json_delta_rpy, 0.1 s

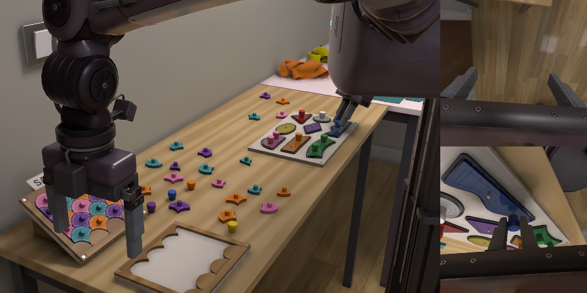R 21 -569 46, 42 29 -86, -56 83 0, 18. L 463 408 236, 0 0 -100, -93 36 0, 110. Base. Camera 251 950 609, 9 -91 -40, -99 -10 1

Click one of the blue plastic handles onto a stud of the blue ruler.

{"right": {"position": {"x": 0.3, "y": 0.2, "z": -3.3}, "grip": 0.00}}
